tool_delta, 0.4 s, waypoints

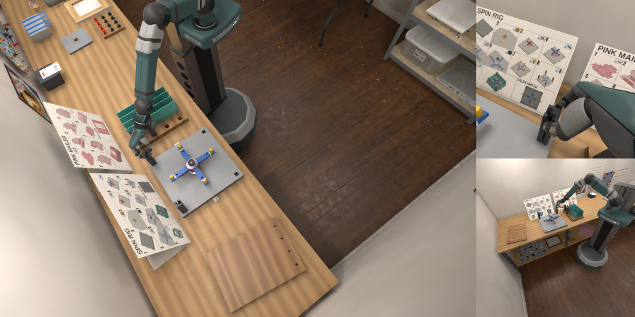R -521 1169 578, 24 90 -35, -82 0 -57, 11, tips 16 29 124, 15 64 125, 6 45 63. Base. Camera 2100, -7 90 42, 100 8 0

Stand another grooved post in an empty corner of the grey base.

R493499515501499500489t502528489i505472488m500500500 B500500500
